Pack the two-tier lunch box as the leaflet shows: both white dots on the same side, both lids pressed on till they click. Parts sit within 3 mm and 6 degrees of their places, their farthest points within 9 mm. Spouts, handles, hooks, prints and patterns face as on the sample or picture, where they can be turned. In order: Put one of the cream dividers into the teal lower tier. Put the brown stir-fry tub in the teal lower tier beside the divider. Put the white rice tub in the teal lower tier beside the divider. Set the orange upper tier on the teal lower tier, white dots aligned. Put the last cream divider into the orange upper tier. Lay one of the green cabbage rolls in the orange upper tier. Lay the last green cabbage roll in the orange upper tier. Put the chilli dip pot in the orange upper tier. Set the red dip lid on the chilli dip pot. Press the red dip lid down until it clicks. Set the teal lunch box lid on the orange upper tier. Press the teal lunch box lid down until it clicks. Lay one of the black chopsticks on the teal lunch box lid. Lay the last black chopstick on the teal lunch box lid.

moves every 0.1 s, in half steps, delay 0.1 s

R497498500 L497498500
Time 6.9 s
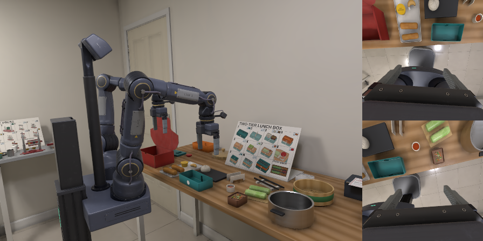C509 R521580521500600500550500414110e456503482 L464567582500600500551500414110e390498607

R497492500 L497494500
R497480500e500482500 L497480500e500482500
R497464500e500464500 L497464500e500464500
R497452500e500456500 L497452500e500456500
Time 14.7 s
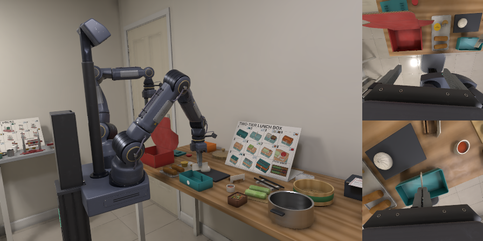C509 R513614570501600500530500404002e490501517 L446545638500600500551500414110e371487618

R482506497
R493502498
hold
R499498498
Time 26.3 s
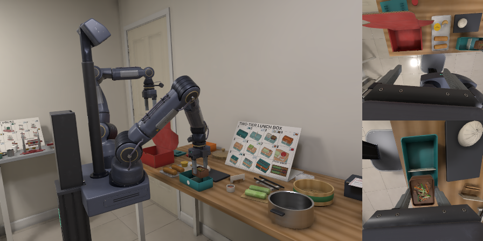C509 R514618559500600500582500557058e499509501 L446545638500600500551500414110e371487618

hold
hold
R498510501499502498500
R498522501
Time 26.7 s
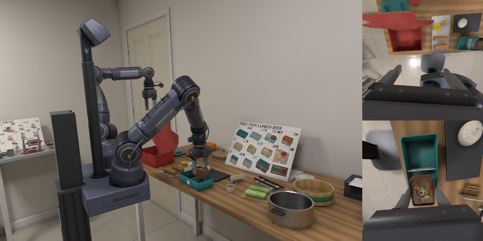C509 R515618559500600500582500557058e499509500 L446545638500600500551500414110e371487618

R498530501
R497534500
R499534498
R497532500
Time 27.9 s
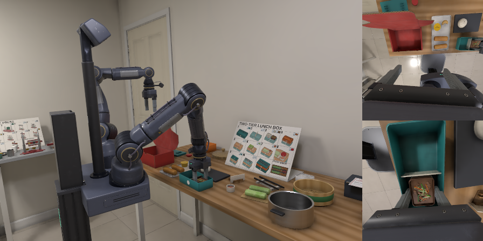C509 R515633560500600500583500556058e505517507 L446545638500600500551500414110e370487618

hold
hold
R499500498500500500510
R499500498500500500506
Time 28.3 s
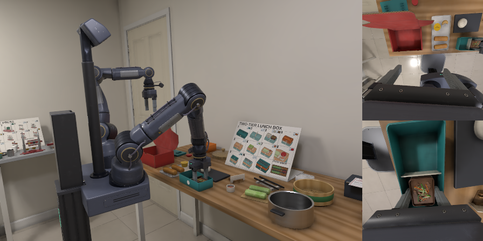C509 R515633560500600500583500556058e505517507 L446545638500600500551500414110e371487618

hold
hold
R499492498
R497478500
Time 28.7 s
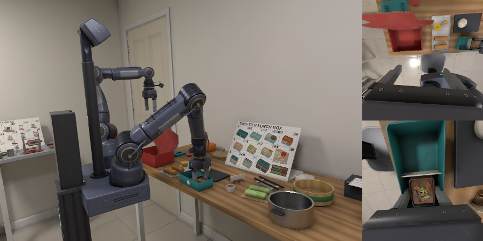C509 R515633560500600500583500556064e505517507 L446545638500600500551500414110e371487618

R497464500
R500450500e484480477
R500434500
R499420498
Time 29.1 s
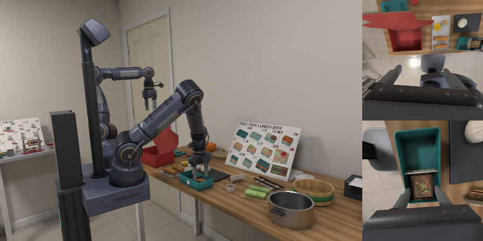C509 R515624560500600500583500556064e503514504 L446545638500600500551500414110e371487618

R497414500
R497418500
R499434498
R499452498
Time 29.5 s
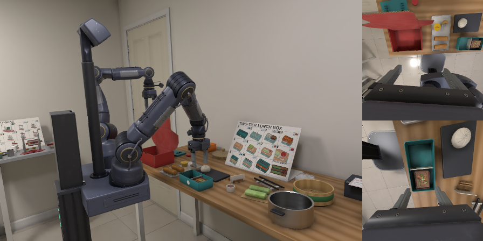C509 R514607560501600500583499556064e495505498 L446545638500600500551500414110e371487618

R500472500
hold
hold
hold
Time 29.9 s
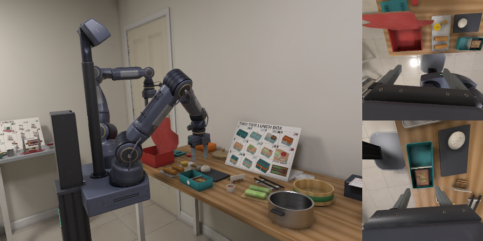C509 R515602560500600500583500556064e492503496 L446545638500600500551500414110e371487618

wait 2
B502496498
B506490494
B511482490
B515475487
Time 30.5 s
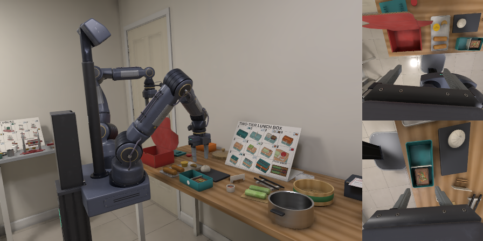C509 R516602558501600500583500556064e493503495 L448545637500600500550500413110e373487617

B518468483
R499498496 L499498496 B522462480
B525457477
B528451474
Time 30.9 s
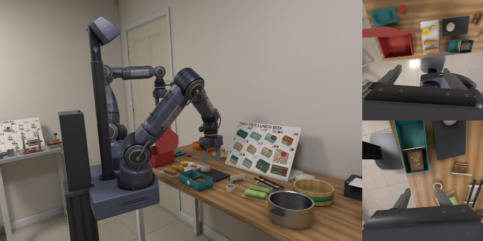C509 R530602544500600500586500551064e504503482 L467545626500600500546500411110e390487610

B529447471
B532444470
B533442469
B534440468
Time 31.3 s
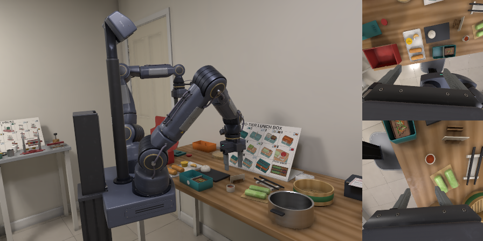C509 R553602519500600500590500544064e521503460 L496545606500600500538500407110e419487597

B534439467
B533441468
B533441468
B532443470
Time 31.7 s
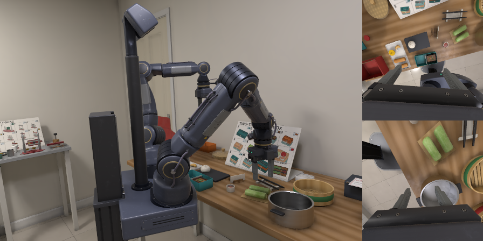C509 R576602488500600500594500535064e538503432 L528545580500600500528500404110e450487579

B530447472
B528450473
B526454475
B523460478
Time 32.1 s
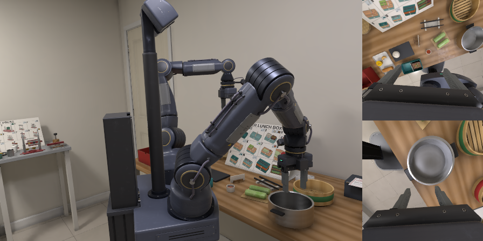C509 R594602458500600500597500526064e551503406 L554545554500600500520500402110e476487560

L497498503499500498500 B520466481
B515474486
B511481490
L494500505 B507488494
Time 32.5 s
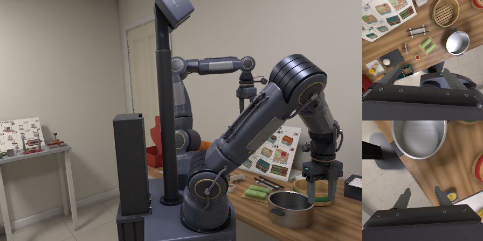C509 R604602437500600500598500520064e558503388 L571545536500600500514500401110e492487547

B503495497
hold
hold
hold
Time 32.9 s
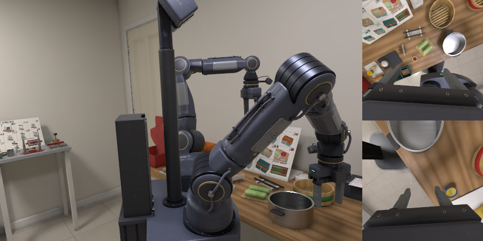C509 R606602434500600500598500519064e560503384 L573545533500600500513500401110e495487544

hold
L506506501500494500464
L512514506500488500500
L520522509500482500500
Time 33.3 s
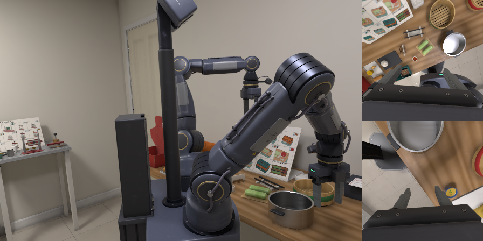C509 R606602434500600500598500519064e560503384 L574545533500600500515500401110e496487543

L529528510500476500500
L536536512500468500500
L540540514500466500500
L543544515502464499500
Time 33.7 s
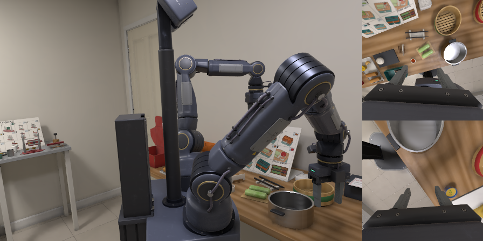C509 R606602434500600500598500519064e560503385 L580552535500600499532500405074e502485540

L543544515502464499500
L544542516499464498500
L544542516499464498500
L543542515502464499500
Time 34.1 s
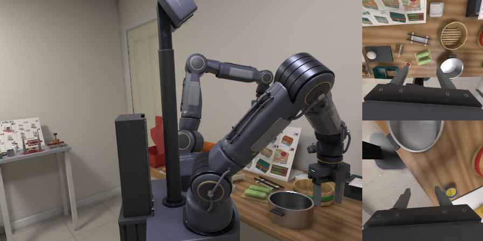C509 R606602434500600500598500519064e560503384 L590562539500600499557500418074e514485535

L543542515502464499500
L543542515500464500500
L542542517500464500500
L543544515500464500500
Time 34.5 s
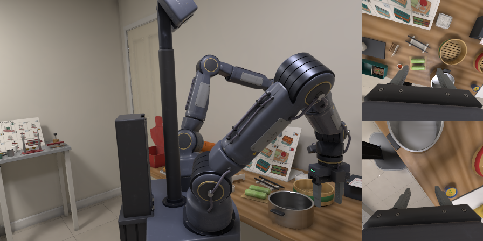C509 R606602434500600500598500519064e560503384 L600571542500600500577500436074e527488531

L543544515500464497500
L544542516500464497500
L544540516500464500500
L543542515500464500500
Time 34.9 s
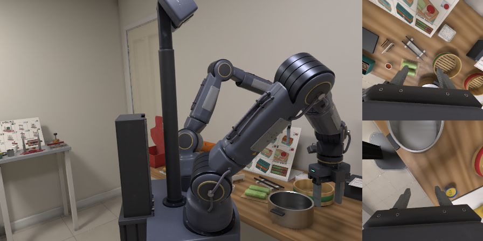C509 R606602434500600500598500519064e560503384 L610581545500600500592500460074e540493528

L543544515502464499500
L543542515500466497500
L541542516499464498500
L541542516500464500500
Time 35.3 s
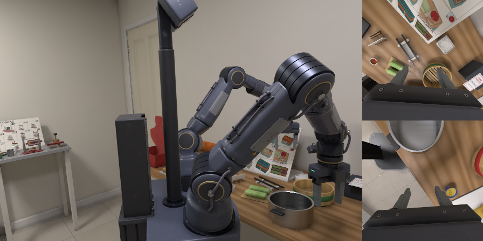C509 R606602434500600500598500519064e559503384 L620591549500600500599500487074e552501526

L544544516500464500500
L543542515502466499500
L543542515502464499500
L543542515499464498500
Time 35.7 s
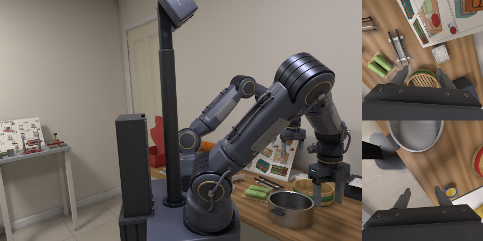C509 R606602434500600500598500519064e559503384 L630601552499600500599500514074e563511526

L544544516499464498500
L542542517502466499500
L543542515502466499500
L538536513500468500500
